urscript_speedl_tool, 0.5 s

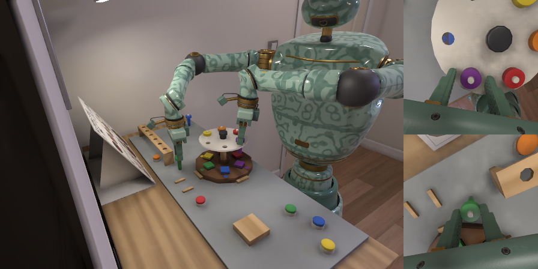R -110 470 781, 0 100 0, -31 0 95, 30. L 117 400 763, -14 99 3, 20 0 98, 46. Base. Camera 550, -2 45 89, 100 5 0

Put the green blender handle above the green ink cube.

speedl(in_tool([-0.003, -0.001, -0.024, 0.00, 0.00, 0.00]), a=5) # right
rq_move(209) # right
speedl(in_tool([0.002, -0.012, -0.078, 0.00, 0.00, 0.00]), a=5) # left
rq_move(149) # left
set_base([0.000, 0.000, 0.000])
